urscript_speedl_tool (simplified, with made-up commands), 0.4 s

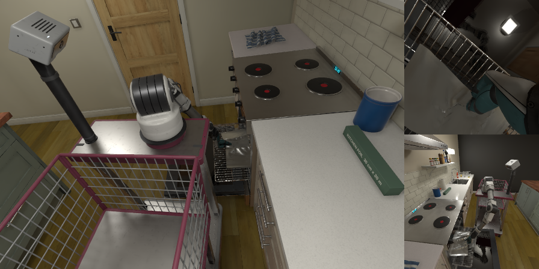R 53 1097 1064, 90 42 8, -43 90 5, 0, tips 14 40 125, 21 48 125, 3 48 126, -12 47 122. Camera 1404, -9 67 73, 99 13 0

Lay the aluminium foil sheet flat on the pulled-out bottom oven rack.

speedl(in_tool([-0.001, 0.000, 0.001, 0.02, 0.01, -0.02]), a=5)
rq_move(254)
set_thumb([-0.001, -0.003, 0.002])
set_index([0.000, 0.000, 0.000])
set_middle([0.000, 0.000, 0.000])
set_ring([0.000, 0.000, 0.000])
